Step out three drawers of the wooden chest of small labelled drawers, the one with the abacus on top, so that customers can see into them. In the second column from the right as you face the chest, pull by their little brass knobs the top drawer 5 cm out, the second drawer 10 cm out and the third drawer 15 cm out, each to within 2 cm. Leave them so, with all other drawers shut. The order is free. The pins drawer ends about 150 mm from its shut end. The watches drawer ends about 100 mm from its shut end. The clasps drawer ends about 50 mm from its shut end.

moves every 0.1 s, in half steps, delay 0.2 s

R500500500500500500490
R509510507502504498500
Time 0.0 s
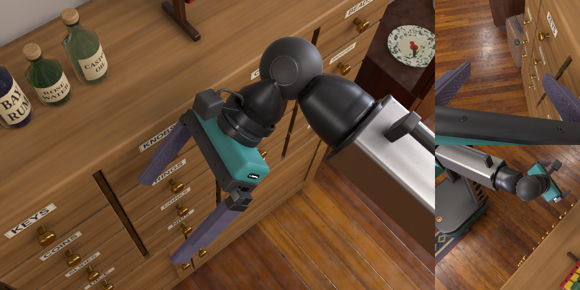C562 R477654301440567457458519589128e538613315

R523524515504508497481
R537542527507514495500
R548556535509520493474
R557568542509524493500
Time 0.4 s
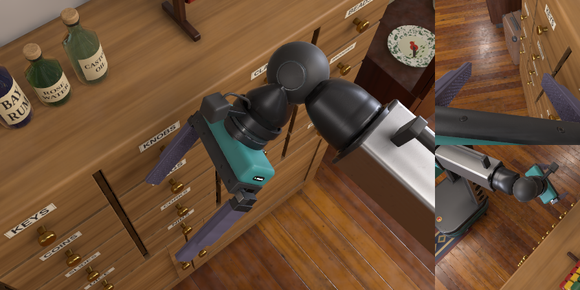C562 R482659304439569462464518591109e542616314

R562574545511526492491
R564576549513528492500
R564576549513530492490
R564576549511530492500
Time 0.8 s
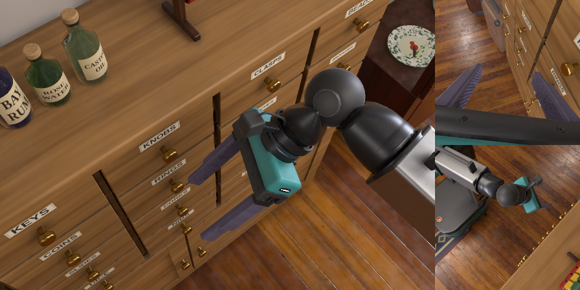C562 R494674313437575479482512598090e556626310

R565578551511528492491
R563578553513528494500
R561578551513530494490
R559576552512530496500
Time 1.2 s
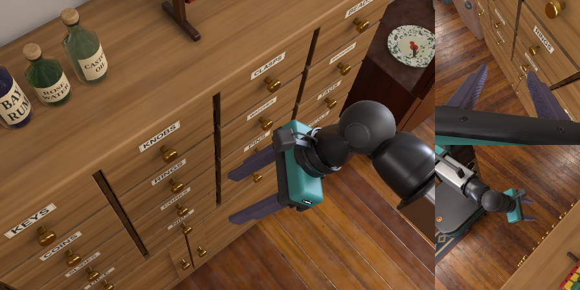C562 R508691324438579499504504600071e568638306

R557576554512528496491
R557578556514528496500
R555578556514530498500
R552578559514530500500
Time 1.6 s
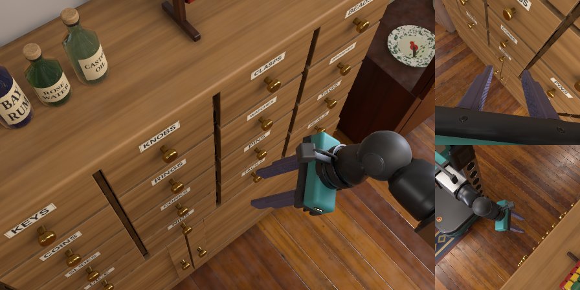C562 R520708335442579518525495597052e576652303

R548580561512530500500
R540580563512530500500
R533580566514528500500
R522574565514526500500
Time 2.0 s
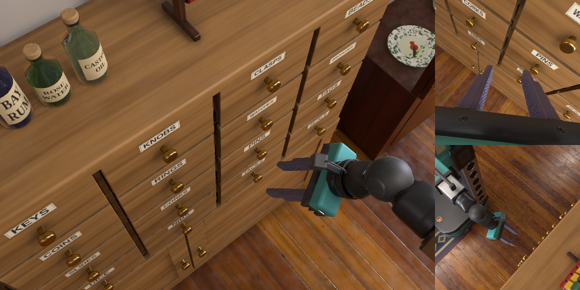C562 R530725348448577538545487588052e582667302

R510566561512524502500
R498552551510520502500
R490536540508516501500
R490520526
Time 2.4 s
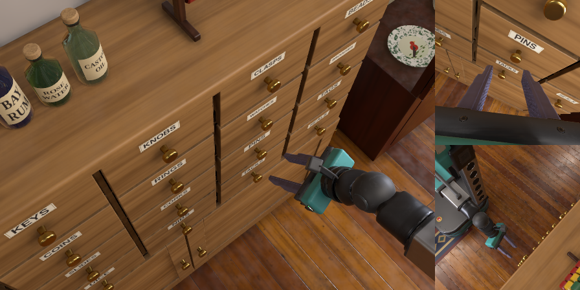C562 R532739361455572553559480578052e579682305

R494508511502504500500
hold
hold
hold
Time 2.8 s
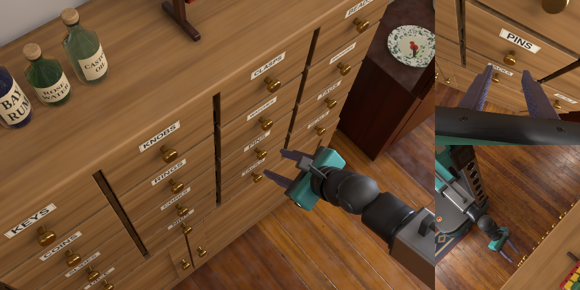C562 R531741364457571556563479575052e576685306

R490512514
R480524527
R473532537
R475530534
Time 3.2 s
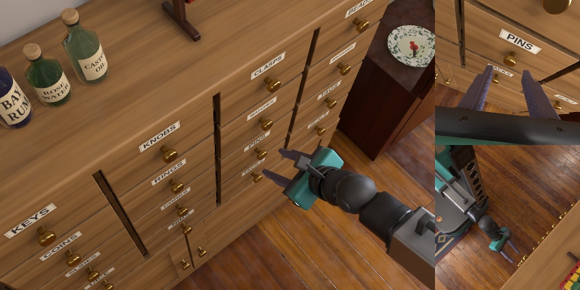C562 R529744367457571556563479575052e574687309

R480524527
R487516518500500502460
R493508509500500502460
R497504505500500500460
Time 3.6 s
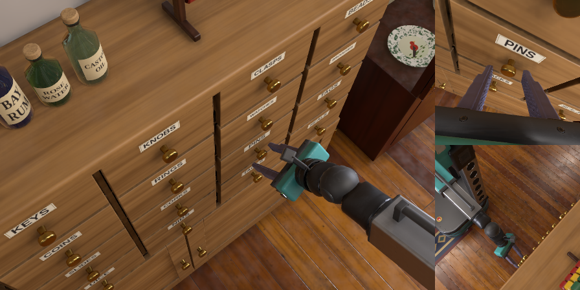C562 R524749373457571556563479575052e570692315

hold
R500500500
R502498500500500500460
R500498498500498500473
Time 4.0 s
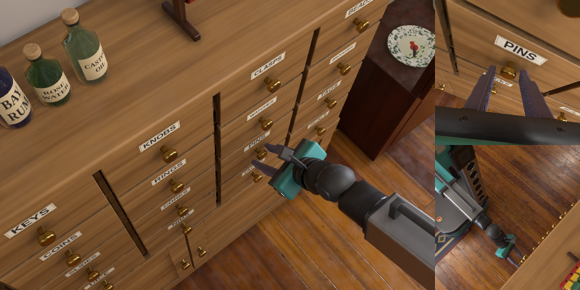C562 R524750374457571556563479575027e569693316

hold
hold
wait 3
R505498491
R513498482
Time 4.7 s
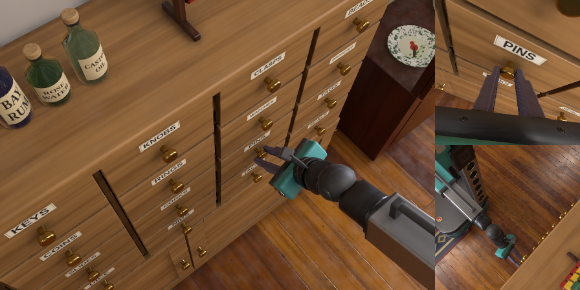C562 R524750374457571556563479575027e570693316

R525498466
R535498452
R545498438
R552498431
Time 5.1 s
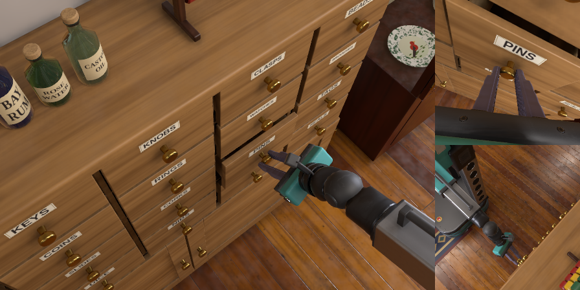C562 R529750368457570556563479575027e574693310

R555498427
R554498429498500500500
R549498436
R542498443
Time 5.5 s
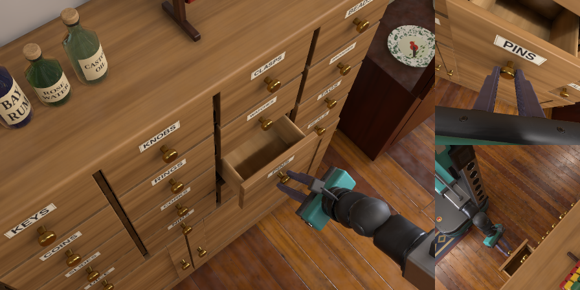C562 R540750353456570556563479575027e585692296

R530498459
R518498475500500500525
R508498487
hold
